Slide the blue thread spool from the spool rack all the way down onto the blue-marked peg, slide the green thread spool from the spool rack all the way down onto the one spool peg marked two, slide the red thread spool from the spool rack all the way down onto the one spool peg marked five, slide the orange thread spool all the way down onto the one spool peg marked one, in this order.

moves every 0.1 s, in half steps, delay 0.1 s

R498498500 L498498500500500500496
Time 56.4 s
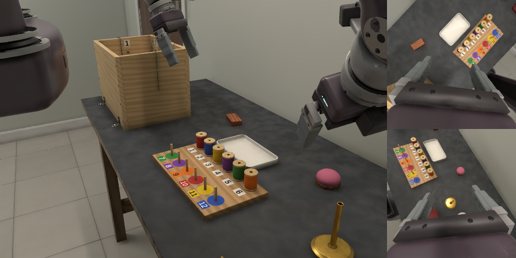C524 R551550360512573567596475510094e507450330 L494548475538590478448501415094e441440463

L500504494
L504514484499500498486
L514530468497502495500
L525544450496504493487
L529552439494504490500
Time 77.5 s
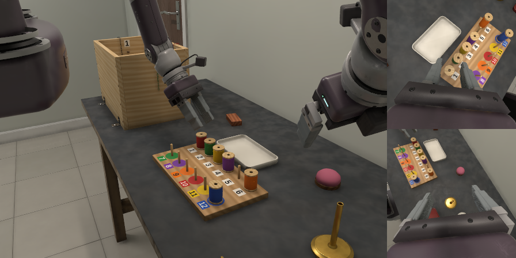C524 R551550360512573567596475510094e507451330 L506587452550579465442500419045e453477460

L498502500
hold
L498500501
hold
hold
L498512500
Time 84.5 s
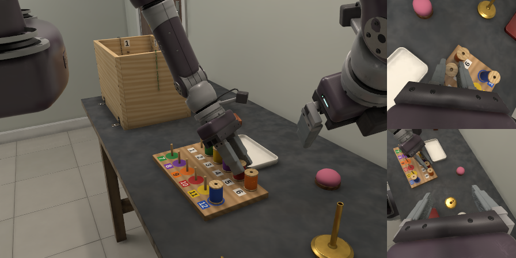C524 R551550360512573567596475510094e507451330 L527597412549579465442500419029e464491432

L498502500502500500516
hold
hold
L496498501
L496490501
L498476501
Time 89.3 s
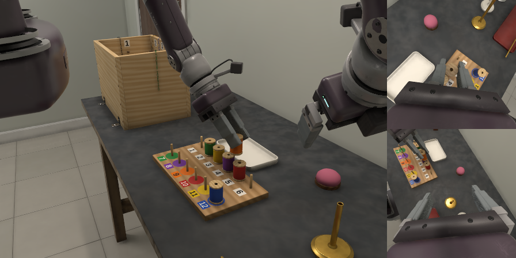C524 R551550360512573567596475510094e507451330 L522582420552577463442500418029e459476440

L451502589
L457502584
L461504575
L466506564
L470506554
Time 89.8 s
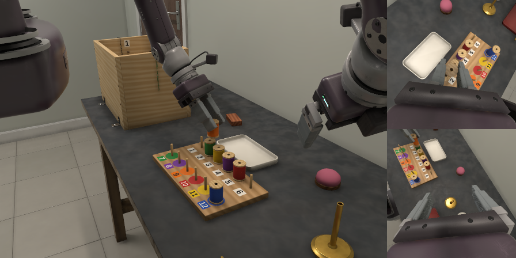C524 R551550360512573567596475510094e507451330 L512583440552577463442500418029e455475452

L474508545
L481508534
L488508522
L492510515
L494510507
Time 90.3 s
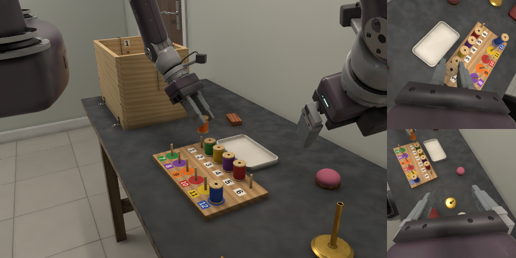C524 R551550360512573567596475510094e507451330 L507585451552577463442500419029e452477460

L496510501
hold
hold
hold
hold
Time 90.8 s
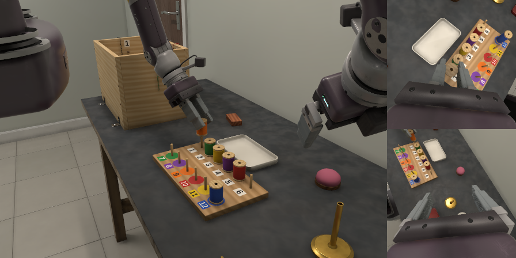C524 R551550360512573567596475510094e507451330 L507587452551578464442500418029e452479460

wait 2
L498500501
L497506503
L497508503
L498508501
L498510501
L498510501
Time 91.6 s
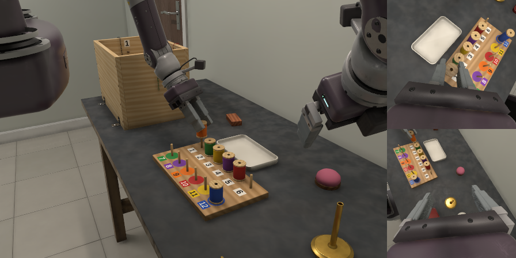C524 R551550360512573567596475510094e507451330 L506589452551578463442500418029e453480461

L500508502
L498510500
L498510500
L498510501
L498508501
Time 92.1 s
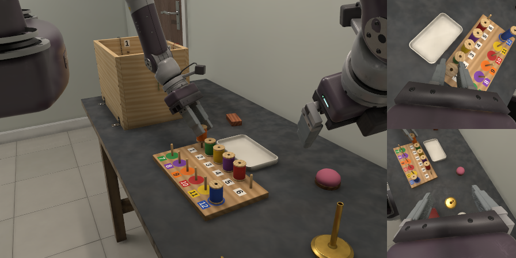C524 R551550360512573567596475510094e507451330 L507593452551578463442500418029e453484461

L498510500
L498510500
L498510500
L498510501
L498508501
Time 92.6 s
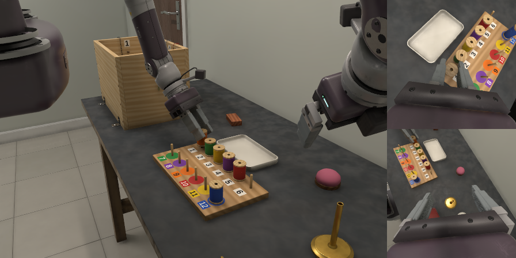C524 R551550360512573567596475510094e507451330 L507595452551578463442500418029e453486461

L498508501
L496510499
L498508500
hold
hold
